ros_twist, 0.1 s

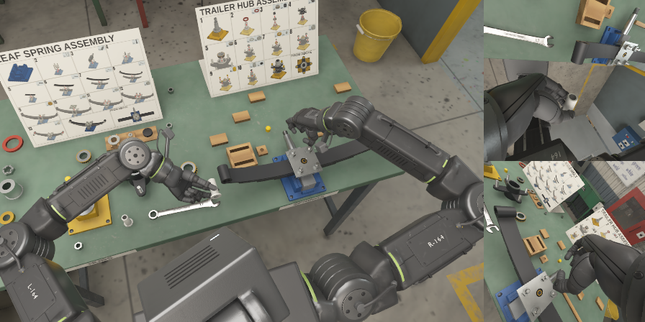R 452 -307 232, 0 1 -100, 90 43 0, 13, tips 14 21 90, 14 58 92, 6 36 62, -8 34 55, -18 33 50. L 377 -52 222, -61 -79 3, -1 4 100, 13, tips 13 -24 105, 20 -49 106, 6 -51 105, -8 -35 50, -18 -34 46. Base. Camera 38 8 988, 45 -17 -88, -30 -95 3

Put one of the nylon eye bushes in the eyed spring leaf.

right_twist: {linear: {x: -0.050, y: 0.064, z: 0.011}, angular: {x: 0.01, y: 0.00, z: 0.70}}
right_gripper: {position: 0.013}
right_thumb: {thumb_x: 0.000, thumb_y: 0.000, thumb_z: 0.000}
right_index: {index_x: 0.000, index_y: 0.000, index_z: 0.000}
right_middle: {middle_x: 0.000, middle_y: 0.000, middle_z: 0.000}
right_ring: {ring_x: 0.000, ring_y: 0.000, ring_z: 0.000}
right_little: {little_x: 0.000, little_y: 0.000, little_z: 0.000}
left_twist: {linear: {x: 0.005, y: -0.051, z: -0.083}, angular: {x: 0.00, y: 0.00, z: 0.00}}
left_gripper: {position: 0.000}
left_thumb: {thumb_x: 0.000, thumb_y: 0.000, thumb_z: 0.000}
left_index: {index_x: 0.000, index_y: 0.000, index_z: 0.000}
left_middle: {middle_x: 0.000, middle_y: 0.000, middle_z: 0.000}
left_ring: {ring_x: 0.000, ring_y: 0.000, ring_z: 0.000}
left_little: {little_x: 0.000, little_y: 0.000, little_z: 0.000}
cmd_vel: {linear: {x: 0.000, y: 0.000}, angular: {z: 0.00}}
